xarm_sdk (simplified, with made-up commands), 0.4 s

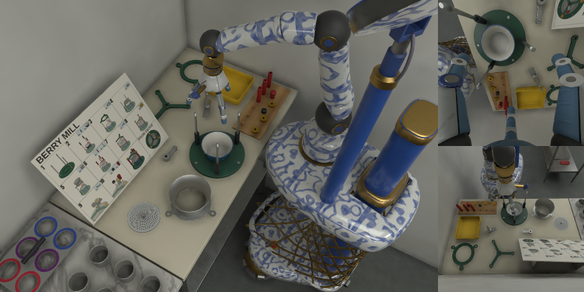R 399 182 219, -1 0 -100, 91 -41 -1, 142, tips 0 -82 147, 71 41 146, -71 41 147. Base. Camera -193 838 1222, 38 -44 -82, -75 -66 1
arm.set_servo_cartesian([399.2, 181.9, 219.1, -179.6, 0.2, 65.5])
arm.set_gripper_position(850)
arm.move_thumb(0.0, -82.1, 146.6)
arm.move_index(71.0, 41.1, 146.4)
arm.move_middle(-71.2, 41.2, 146.8)
base.move(0.0, 0.0, 0.0)

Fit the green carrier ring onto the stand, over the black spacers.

arm.set_servo_cartesian([476.8, 121.9, 198.5, -179.6, -0.1, 65.0])
arm.move_thumb(0.0, -82.0, 146.7)
arm.move_index(71.5, 41.2, 146.5)
arm.move_middle(-71.1, 41.2, 146.9)
